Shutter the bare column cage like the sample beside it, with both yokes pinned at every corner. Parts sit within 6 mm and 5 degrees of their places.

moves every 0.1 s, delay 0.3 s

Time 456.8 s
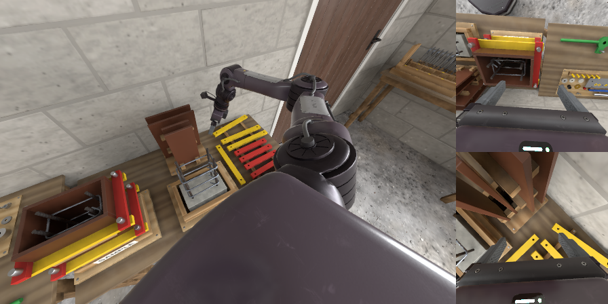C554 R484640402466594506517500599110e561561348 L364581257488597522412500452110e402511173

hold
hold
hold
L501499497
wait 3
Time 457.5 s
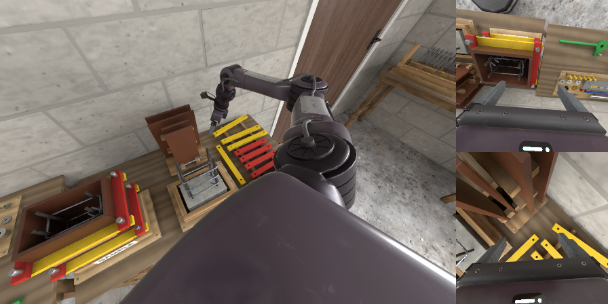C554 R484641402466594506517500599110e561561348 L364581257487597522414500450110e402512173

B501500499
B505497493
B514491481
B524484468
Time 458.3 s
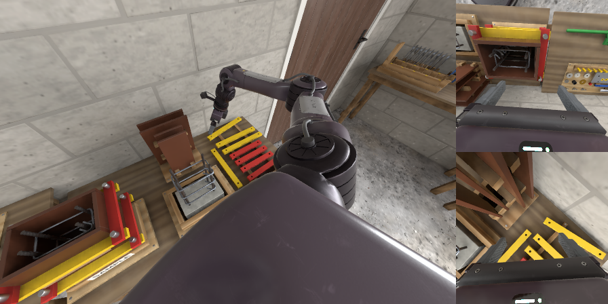C553 R483640403467594506517500599110e559562350 L363581258487597523414500450110e403512171

B540473445
B536476450
B530480459
B523485470
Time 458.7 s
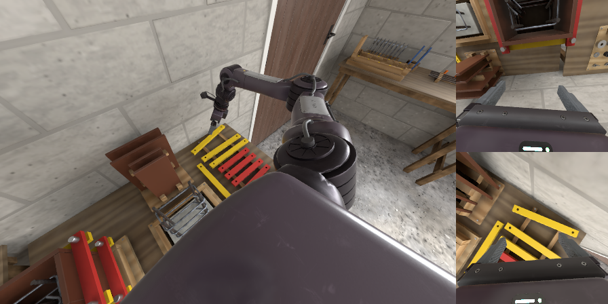C554 R484641402467594505517500599110e560561346 L364581257487597522414500450110e405512167

B513492483
hold
hold
hold
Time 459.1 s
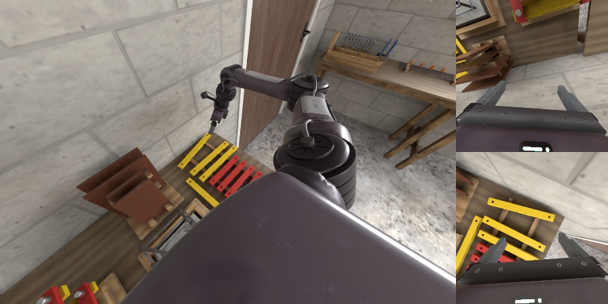C554 R484641401466594505517501599110e561561346 L364581256487597521414500450110e403512168

hold
hold
hold
hold
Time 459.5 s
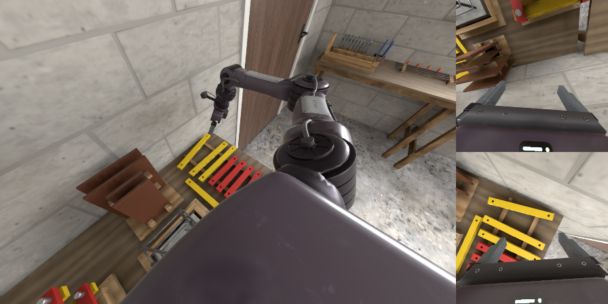C553 R484640402466594506517500599110e561561349 L364580256487597522414500450110e402512173

hold
hold
hold
R493494488500497501460
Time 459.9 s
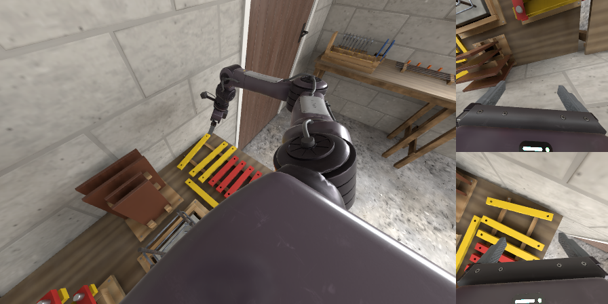C554 R484641402466594505517500599110e561561348 L364581257487597522414500450110e402511172

R485488476500493501460
R477482463500489501460
R471477454500486502500
R469475449500485503500
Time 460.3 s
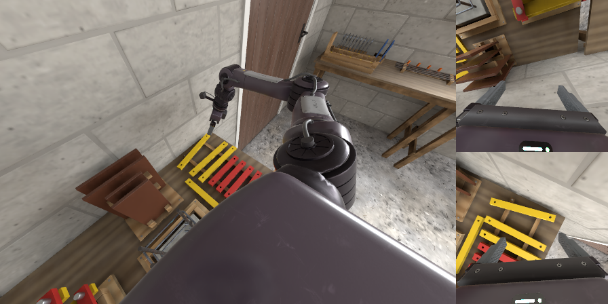C554 R481639399465594504514501599110e561561348 L364581257487597522414500450110e402512172

R468475448500484503460
R468475448500484503460
R468476448499484503460
R468478447499484502460e476498507
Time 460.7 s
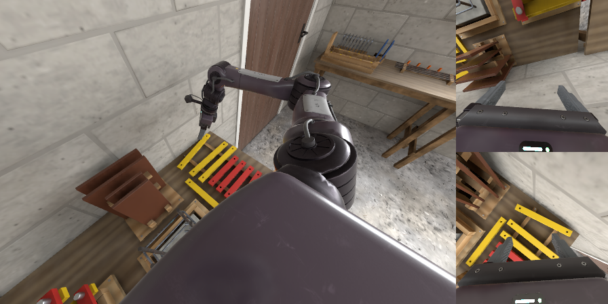C554 R469630379462593497493500600075e562560348 L364581257487597522414500450110e402512172

R468478446499484502460e475493507
R469479446499484503472e472490507
R470481446498484503500e468488507
R470484444498485502500e466489505
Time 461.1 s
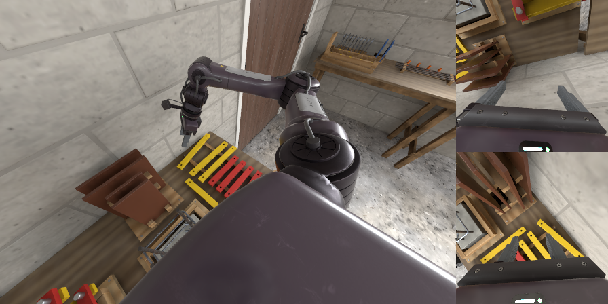C554 R454619356461591487469500595049e555560350 L364581257487597522414500450110e402512172

R469487443498485502500e461491503
R469492443498484503500e458495501
R471497444498484503500
R473500446498486502500
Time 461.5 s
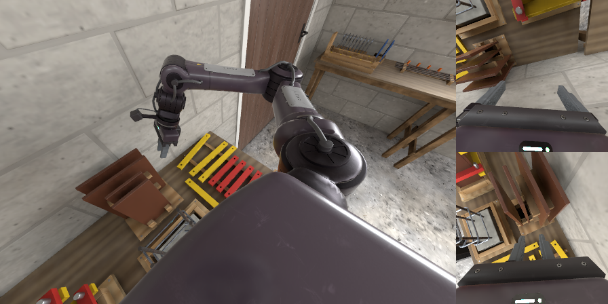C554 R440612332462589476447500585028e542555353 L364580257487597522414500450110e402512172

R475502450498488502500
R482504462499490502500
R489503475499493501500
R494501486
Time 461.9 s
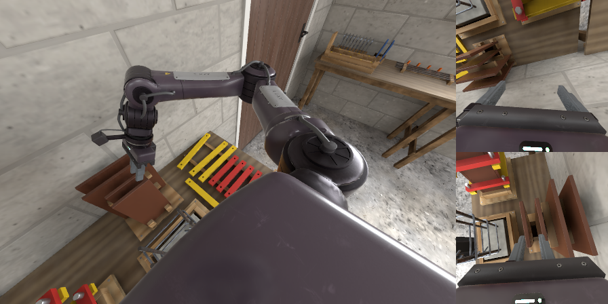C554 R427610308466587465429500571028e525554352 L364580257487597522414500450110e403511172

R498500492500498501500
R500500497500499501500
R501500499
hold
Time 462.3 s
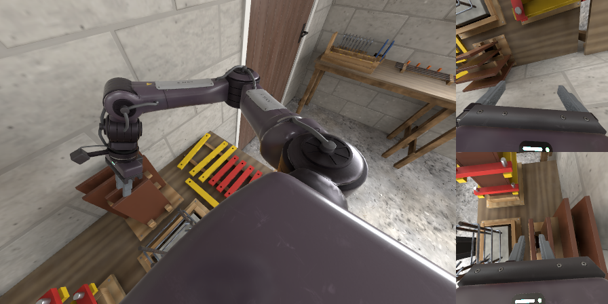C553 R422612298468587462423500564028e514556350 L364580257487597522414500450110e403511172

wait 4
R503499501
R503499502
hold
hold
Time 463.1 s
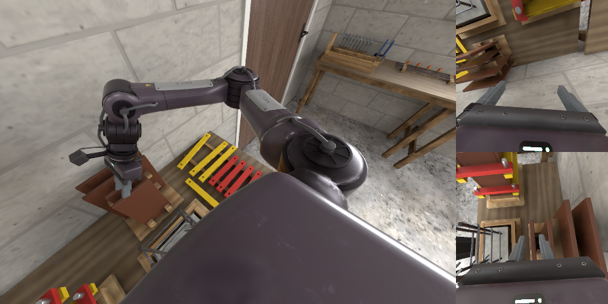C554 R422612298468587461423500564028e514556350 L364580257487597522414500450110e403511172

hold
R501509500
R501519500
R501523500
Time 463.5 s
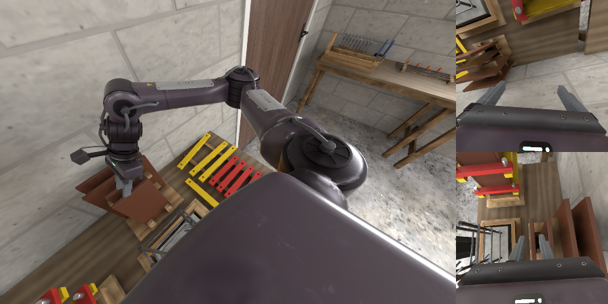C554 R422612298468587461423500564028e514556350 L364580257487597522414500450110e403511172

R501523500
R502521500e498506498
R502518500
R501514500
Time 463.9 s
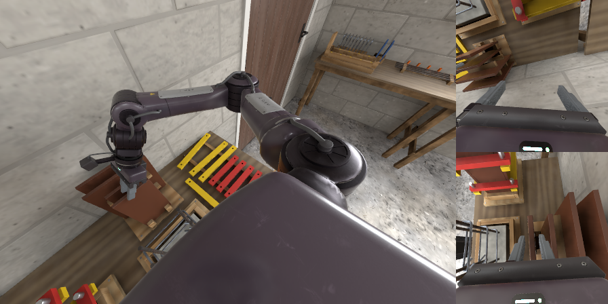C554 R422620298468587461423500564028e514559349 L364580257487597522414500450110e403511172

R502510500500500500472
R501504500
hold
hold
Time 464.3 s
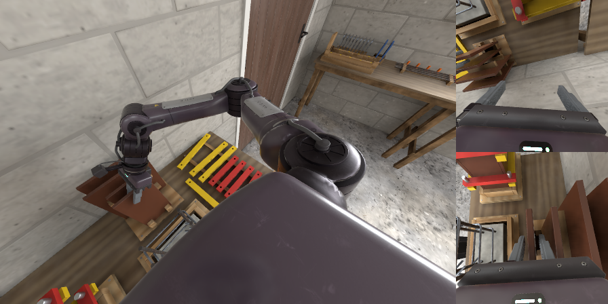C554 R422628298468587461423500564028e515563349 L364581257487597522414500450110e402512172

hold
hold
R502497500
R502488500
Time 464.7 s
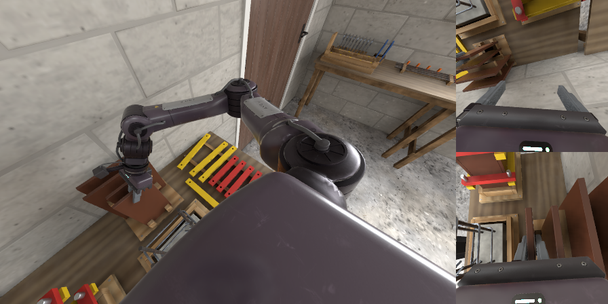C554 R422629298468587461423500564012e515563349 L364581257487597522414500450110e403512172

R501478500
R501473499
R501470498
R502469493500496500500
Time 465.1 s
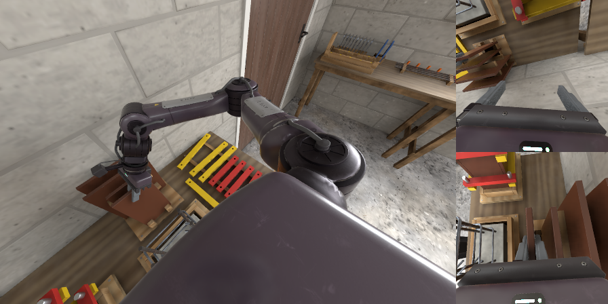C554 R422626298468587461423500564012e515563349 L364581257487597522414500450110e403512172

R503470485500490500500
R503476474500483501500e479482495
R505482465500477500500e475475491
R506486461500474500500e471475488
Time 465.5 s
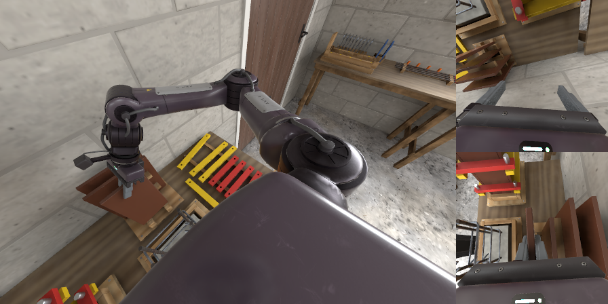C554 R423614296470587460420500560012e513558349 L364581257487597522414500450110e403512172

R506487461500473501500e471475485
R507489462500473501500e470476481
R508490464500474500500e470477479
R509491465500474500500e470477475
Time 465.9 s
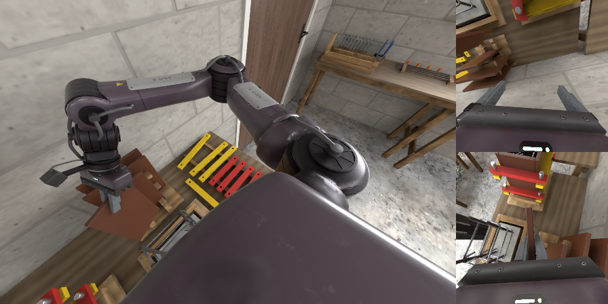C554 R424606281486587452404501529012e504548346 L364581257487597522414500450110e403511172

R511494466500474501500e473479474
R513497468500474501500
R516499470500474500500
R520504472500474500500e479482470
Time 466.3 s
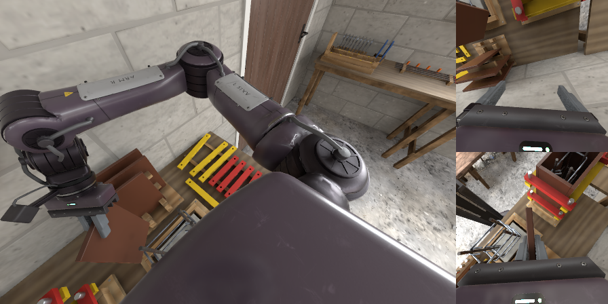C553 R427603265506587450401500488012e491538337 L364581257487597522414500450110e403512172

R524510475500475501500e484482473
R527514480500476501500
R528516484500478500500
R523514489500483500500
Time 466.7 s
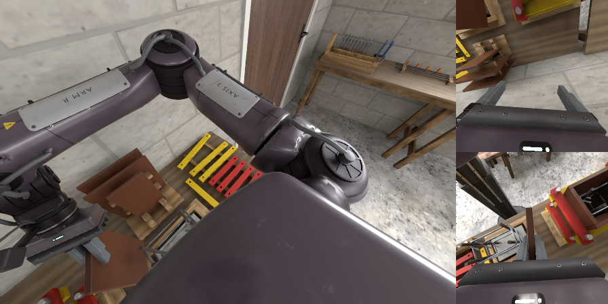C553 R435604252525587457414500450012e481530325 L364581257487597522414500450110e403512173

R516509493500489500500
R511505497500494500500
R507503499500496500500
R504501499
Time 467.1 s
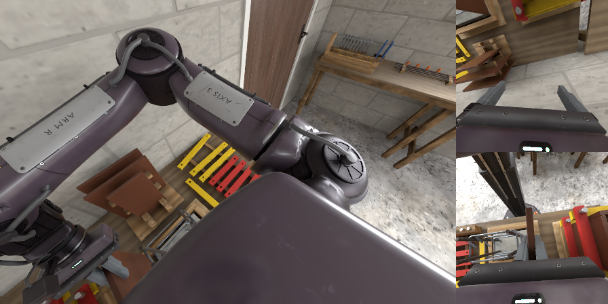C553 R444611245537587466432500427012e476528317 L364581257487597522414500450110e403512173

hold
hold
hold
hold
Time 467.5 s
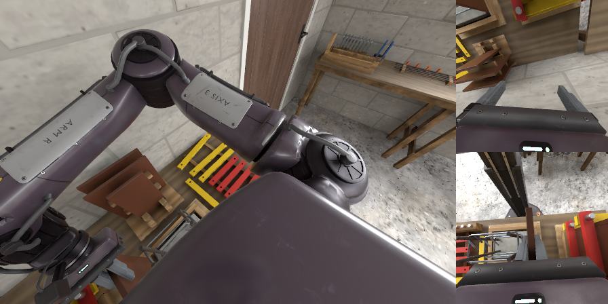C553 R446613244538587468436500423012e475528316 L364581257487597522414500450110e403512173

R502500501
R503502502
R503503502
R503504503
R503504503
R504503503501500500500
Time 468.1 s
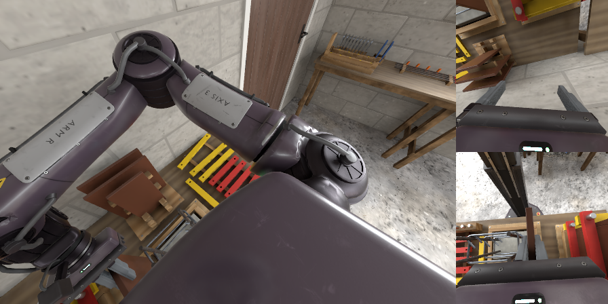C553 R447614245538587468436500423012e475529316 L364581257487597522414500450110e403512173

R504502503
R504502503
R503503502500500499500
R502504501
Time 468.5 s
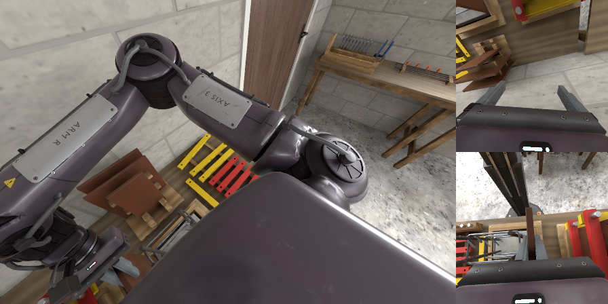C553 R448616246538587469436501423012e475530317 L364581257487597522414500450110e403512173

R502505501
R502505501
R502505500
R502504500
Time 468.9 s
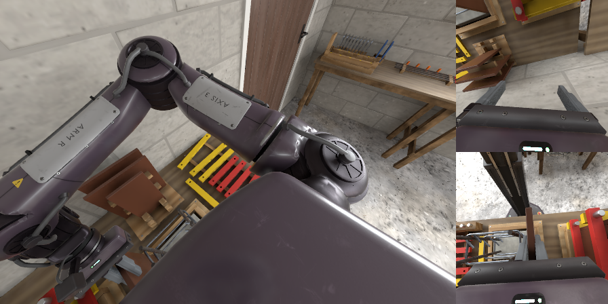C553 R448618246539586468436501423012e475531317 L364581257487597522414500450110e403512173

R502504501
R502505501
R502505501
R502504500
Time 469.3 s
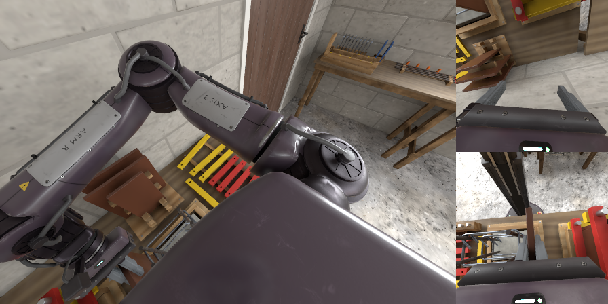C553 R448620246539586468436501423012e475532317 L364581257487597522414500450110e403512173

R502504500
R502505500
R502505501
R502504501
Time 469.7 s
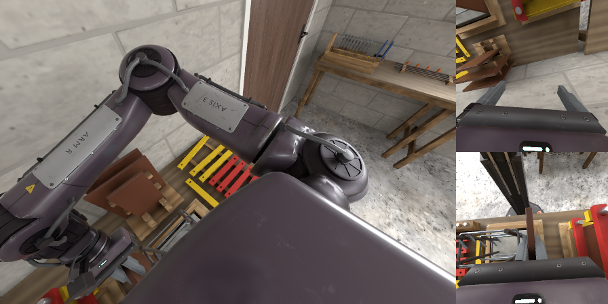C553 R448623246539586468436501423012e474534317 L364581257487597522414500450110e403512173

R502504500
R502504500501499500500
R502505500
R502505501
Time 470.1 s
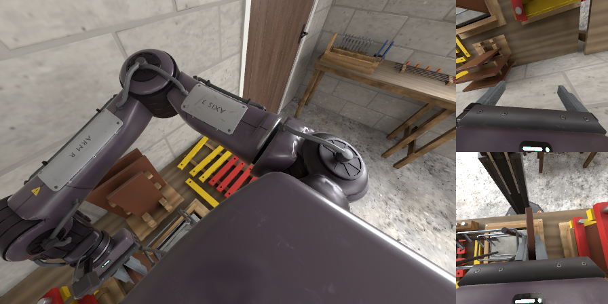C553 R448625247539586468436500423012e474535317 L364581257487597522414500450110e403512173

R502503501
hold
hold
R501499500
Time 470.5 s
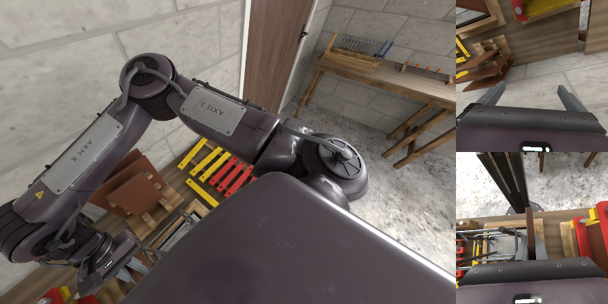C553 R448627246539586468436500423012e473536316 L364581257487597522414500450110e403512173

hold
hold
hold
R502499501500500500510
R502499501500500500509
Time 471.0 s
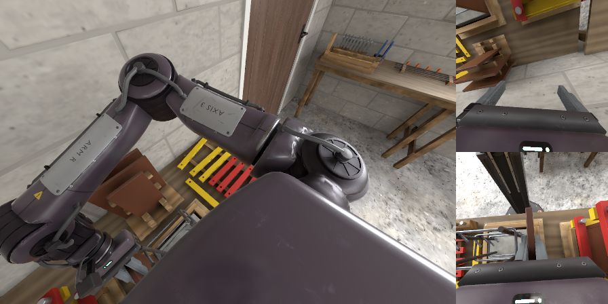C553 R448627246539586468436501423012e473536316 L364581257487597522414500450110e403512173

hold
hold
hold
R502496500
R502492500
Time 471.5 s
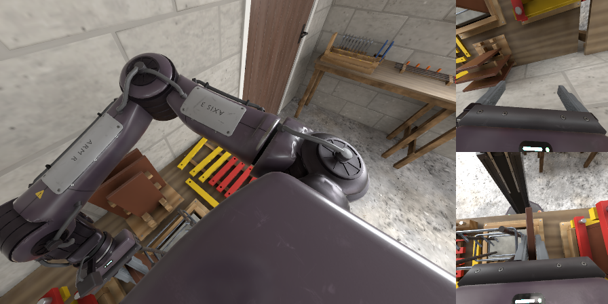C553 R448627246539586468436500423021e473536316 L364581257487597522414500450110e403512173

R502488500500500501500
R502486500
R502485501
R502485500
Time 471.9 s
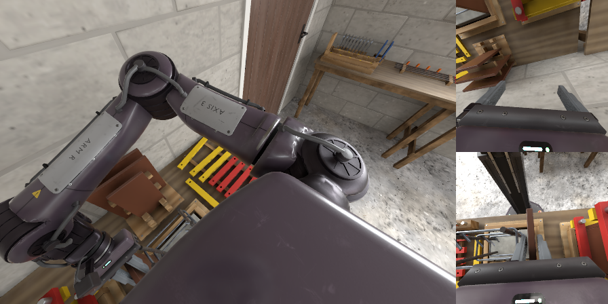C553 R448626246539586468436501423021e473535316 L364581257487597522414500450110e403512173

R502486500
R502487501
R501487502500501500500
R500488503500503500500
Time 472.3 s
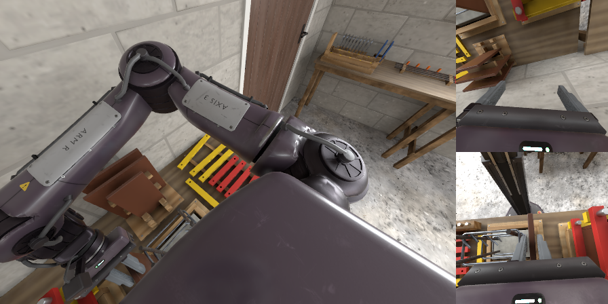C553 R448619246538587468436500423021e475532317 L364581257487597522414500450110e403512173

R498489505500505500500
R496489508500507500507
R494490512500509500500
R493492515500511500500
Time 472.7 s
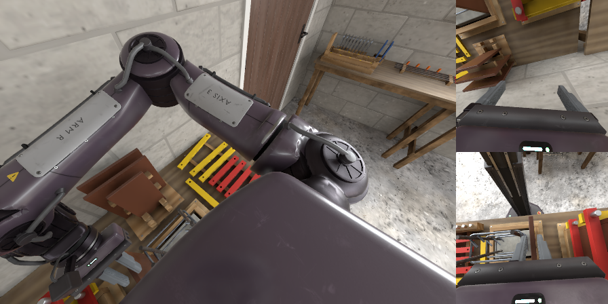C553 R448614247538587468435500424021e476530319 L364581257487597522414500450110e403512173

R491493518500514500500
R489493522500517500500
R485494528500522500500
R482496534500527500500
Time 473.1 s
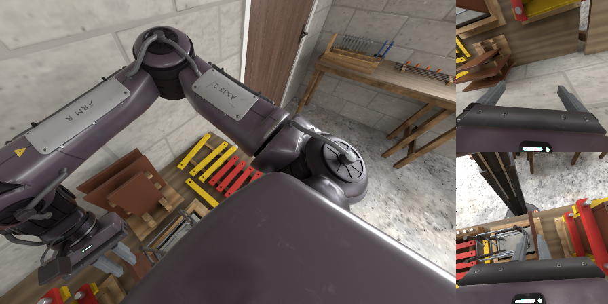C553 R444610252533587463425500434021e480529324 L364581257487597522414500450110e403512173

R480498537500529501500
R479500538500530501500e525510522
R479502538500530500500e523511519
R478504538500530500500e521511516
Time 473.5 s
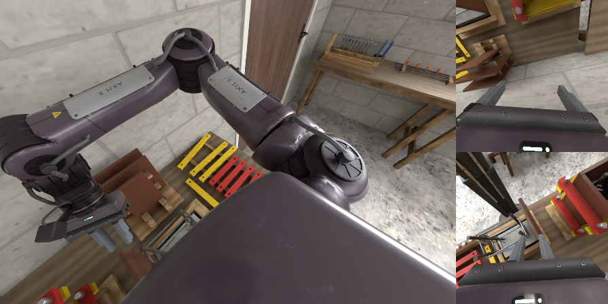C553 R437607264519587454407501462028e489532334 L364581257487597522414500450110e403512173

R478506540500530500500
R479507541500530501500
R480508539500529501500
R481509537500527501500
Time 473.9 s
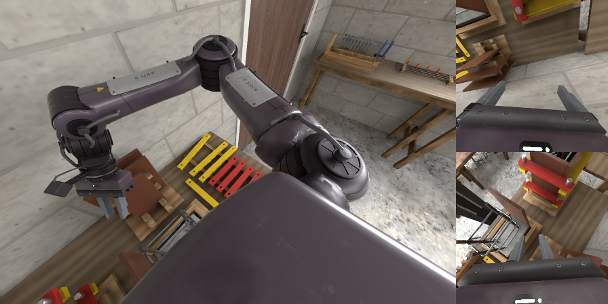C554 R427609281497587450400501508028e500537343 L364581257487597522414500450110e403512172

R485507529501522500500
R491505520501515500500
R495503512500509501500
R497502507500505500500
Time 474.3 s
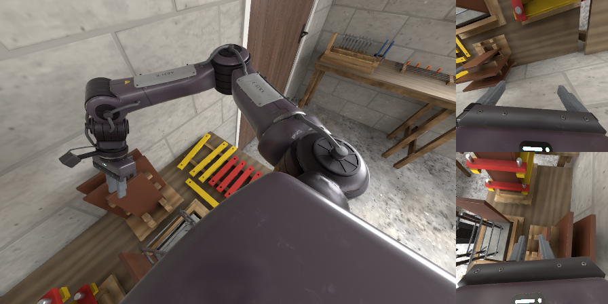C554 R417612299475586456413500550028e507543347 L364581257487597522414500450110e403512172

R499500503500503500500
hold
R502499500
hold
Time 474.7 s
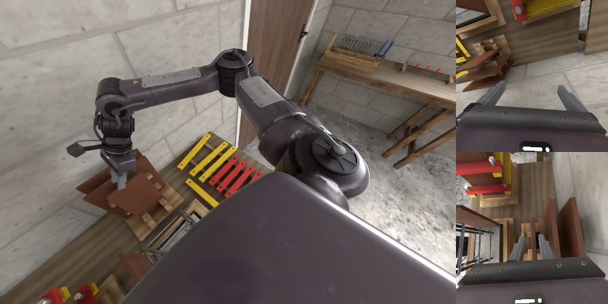C554 R414614305469587461423500564028e509545348 L364581257487597522414500450110e403512172

hold
R501508499
R501517498500499501500
R501521499e496506499
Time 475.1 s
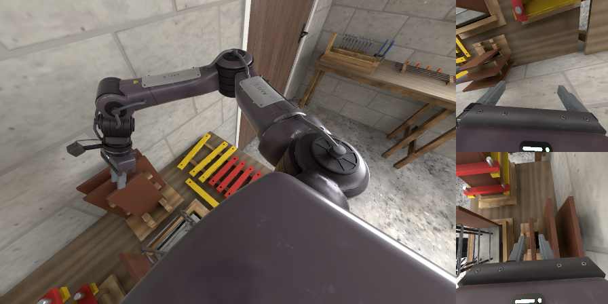C554 R414614306468587462423500564028e509545348 L364581257487597522414500450110e403512172

R501522500e495506499
R501519500501500500500e494509499
R502516500e496510498
R502511500e496505499
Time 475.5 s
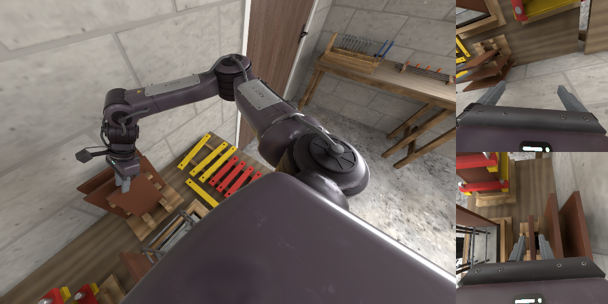C554 R414622305468586461423500564028e509548348 L364581257487597522414500450110e403512172

R502508500500500500472e496505499
Re498502498
hold
R501499499
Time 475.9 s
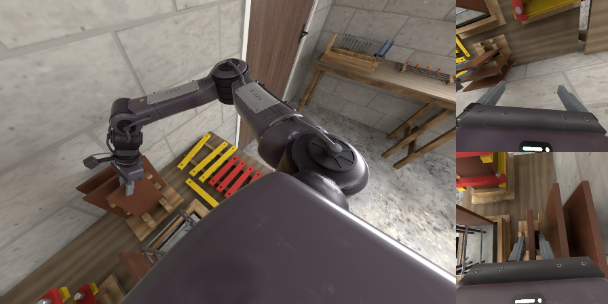C554 R414628305468587462423499564028e508550348 L364581257487597522414500450110e403512172

hold
hold
R501499500
R501491500
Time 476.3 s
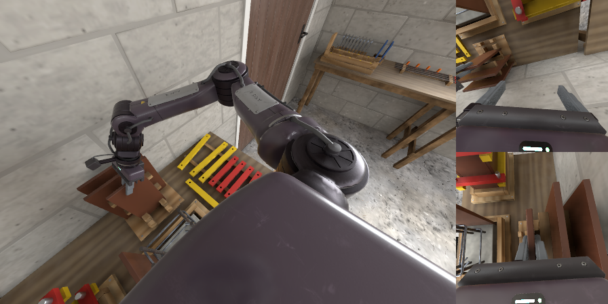C553 R413629305468587462423499564012e507552348 L364582257487597522414500450110e402512172

R501480500
R501472499
R503470500
R508470502500496501500
R515471505500491501500
